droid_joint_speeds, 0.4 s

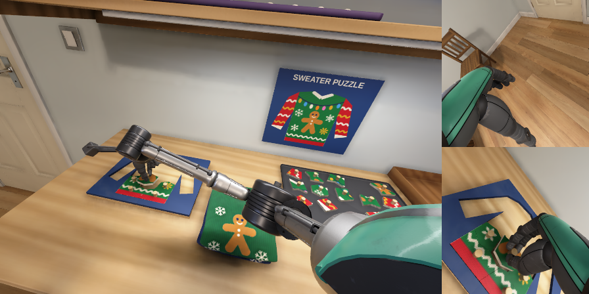R joints 59 20 -48 84 15 -90 61, 633 -126 62, 1 0 -100, 92 -39 1, 5, tips 15 34 124, 24 54 125, 6 56 125, -10 41 62, -21 40 56. L joints -16 36 65 132 54 -99 8, 300 520 166, 1 -1 -100, -91 -41 0, 96, tips 15 12 123, 21 -106 124, 4 -106 125, -13 -107 122, -28 -104 102. Torso joints 225. Base. Head -34 27. Camera 142 -51 494, 66 -50 -56, -55 -83 8

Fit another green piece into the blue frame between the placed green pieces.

[-0.02, -0.03, -0.05, -0.06, -0.12, -0.01, 0.11, 1.00, 0.000, 0.000, 0.000, 0.000, 0.000, 0.000, 0.000, 0.000, 0.000, 0.000, 0.000, 0.000, 0.000, 0.000, 0.000, 0.00, 0.00, 0.00, 0.00, 0.00, 0.00, 0.00, 0.00, 0.000, 0.000, 0.000, 0.000, 0.000, 0.000, 0.000, 0.000, 0.000, 0.000, 0.000, 0.000, 0.000, 0.000, 0.000, 0.000, 0.000, 0.000, 0.000, 0.00, 0.00]
